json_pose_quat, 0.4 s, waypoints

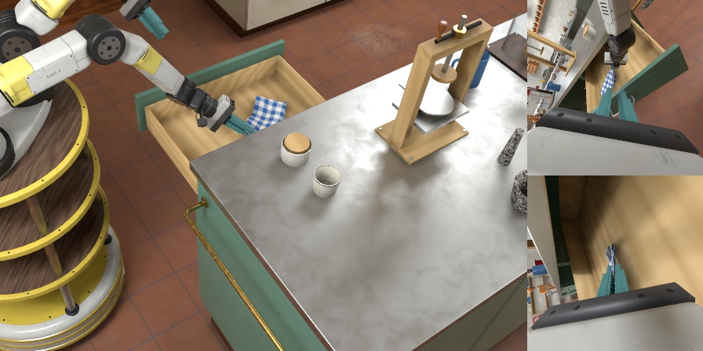R 700 327 726, 81 10 -58, -52 -33 -79, 5. L 374 487 930, 77 -36 -53, -60 -9 -80, 16. Camera 933 -1034 2163, -8 64 -77, 98 19 6
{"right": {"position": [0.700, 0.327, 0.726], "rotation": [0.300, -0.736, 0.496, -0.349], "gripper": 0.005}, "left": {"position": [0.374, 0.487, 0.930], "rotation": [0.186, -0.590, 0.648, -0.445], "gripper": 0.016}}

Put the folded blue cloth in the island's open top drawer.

{"right": {"position": [0.682, 0.310, 0.710], "rotation": [0.295, -0.730, 0.524, -0.325], "gripper": 0.020}}
